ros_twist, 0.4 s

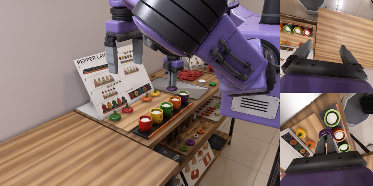R 426 -189 926, 0 0 -100, -91 41 0, 10. L 383 260 1153, 0 0 -100, 13 99 0, 94. Base. Camera 31 760 1341, 48 -77 -42, -86 -52 -2

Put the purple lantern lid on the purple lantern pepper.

right_twist: {linear: {x: -0.059, y: -0.041, z: -0.001}, angular: {x: 0.01, y: -0.01, z: 0.72}}
right_gripper: {position: 0.008}
left_twist: {linear: {x: 0.000, y: 0.000, z: 0.000}, angular: {x: 0.00, y: 0.00, z: 0.00}}
left_gripper: {position: 0.094}
cmd_vel: {linear: {x: 0.000, y: 0.000}, angular: {z: 0.000}}
